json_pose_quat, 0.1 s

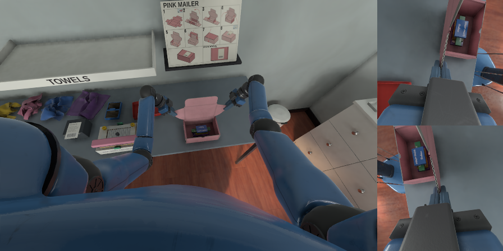R 660 -125 157, -15 48 -86, 95 30 0, 6. L 562 182 157, 15 -48 -87, -95 -30 0, 6. Base. Head 10 60. Camera 96 12 856, 49 9 -87, 17 -98 0
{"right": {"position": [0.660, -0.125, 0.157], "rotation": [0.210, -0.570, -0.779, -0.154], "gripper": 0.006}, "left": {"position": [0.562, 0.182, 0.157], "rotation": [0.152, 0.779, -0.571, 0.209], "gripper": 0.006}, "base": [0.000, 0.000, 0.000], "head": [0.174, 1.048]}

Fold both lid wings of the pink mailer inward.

{"right": {"position": [0.656, -0.125, 0.156], "rotation": [0.202, -0.591, -0.763, -0.163], "gripper": 0.000}, "left": {"position": [0.559, 0.180, 0.158], "rotation": [0.143, 0.794, -0.550, 0.216], "gripper": 0.000}, "head": [0.173, 1.048]}
